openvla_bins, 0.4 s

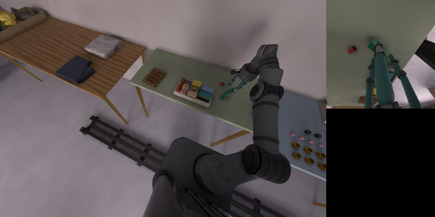R 519 -141 810, 0 46 89, 56 74 -39, 56. Base. Camera 753, 0 -46 -89

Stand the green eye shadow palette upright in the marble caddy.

127 132 137 128 128 128 111 128 128 128
